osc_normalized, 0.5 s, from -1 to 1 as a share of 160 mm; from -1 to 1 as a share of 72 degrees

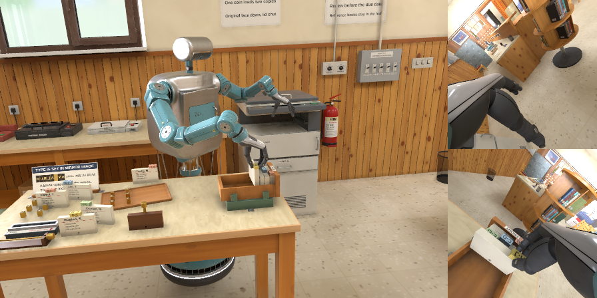R 612 -234 174, -4 8 -100, 71 71 3, 12, tips 15 32 125, 21 59 126, 4 60 125. L 345 470 220, 0 0 -100, -85 -52 0, 96, tips 15 12 123, 21 -106 124, 4 -106 125. Base. Camera 1306 -1275 631, -61 74 -30, 78 62 -5

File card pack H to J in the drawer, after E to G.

[0.028, 0.026, -0.176, 0.000, 0.000, 0.000, 0.99, 0.000, 0.000, 0.000, 0.000, 0.000, 0.000, 0.000, 0.000, 0.000, 0.000, 0.000, 0.000, 0.000, 0.000, 0.000, -1.00, 0.000, 0.000, 0.000, 0.000, 0.000, 0.000, 0.000, 0.000, 0.000, 0.000, 0.000, 0.000]
